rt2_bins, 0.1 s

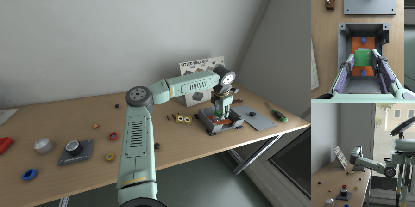R 587 -502 72, 0 -36 -93, -100 0 0, 43. Base. Head -16 37. Camera 239 -23 490, 77 -21 -61, -27 -96 0

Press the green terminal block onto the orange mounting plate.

0 128 128 128 128 128 128 183 128 128 128 128 128
